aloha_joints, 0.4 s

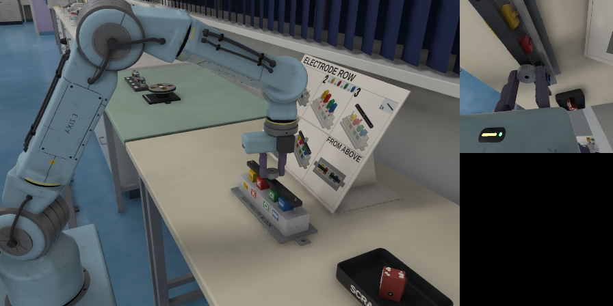R joints 27 25 21 93 -31 75 78, 554 -107 99, 0 0 -100, 97 -23 0, 28. Torso joints 384. Base. Camera 153 -727 484, 38 82 -43, 91 -42 -1
[0.471, 0.433, 0.360, 1.620, -0.533, 1.317, 1.360, 0.39, 0.384, 0.000, 0.000, 0.000]

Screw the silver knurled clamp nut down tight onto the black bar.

[0.340, 0.408, 0.140, 1.638, -0.422, 1.304, 2.145, 0.00, 0.384, 0.000, 0.000, 0.000]
